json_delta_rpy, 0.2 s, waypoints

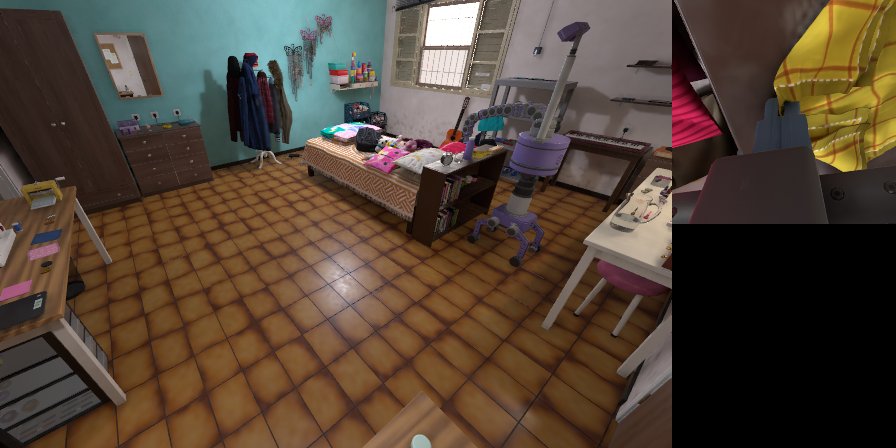R 619 -66 799, -36 -2 -93, -93 -4 36, 3. Base. Camera -913 2603 1705, 70 -47 -54, -56 -83 -1

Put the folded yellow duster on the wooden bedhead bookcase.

{"arm": {"position": {"x": 0.9, "y": 0.0, "z": -0.5}, "grip": 0.19}, "base": {"forward": 0.1, "left": 0.1, "turn_left": 0.0}}
